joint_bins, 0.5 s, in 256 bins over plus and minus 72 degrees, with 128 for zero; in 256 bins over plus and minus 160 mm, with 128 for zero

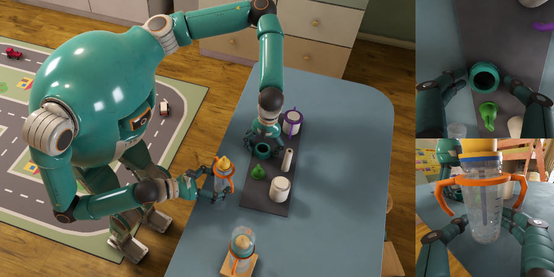R joints 21 12 -16 130 38 -49 66, 454 6 839, 63 74 -22, 76 -65 0, 51, tips 0 -34 145, 12 34 147, -12 34 147. L joints 120 69 -101 107 -82 69 70, 499 198 827, 1 1 -100, 99 17 1, 68, tips 0 43 146, 12 -42 147, -12 -42 147. Torso joints 391. Base. Camera 784 -602 1893, -34 54 -77, 84 54 0

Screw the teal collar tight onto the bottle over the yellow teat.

128 128 128 128 128 128 128 73 128 128 128 128 128 128 128 128 128 127 128 128 128 128 128 128 120 128 124 128 128 132 128 128 132 128 128 128 128 128
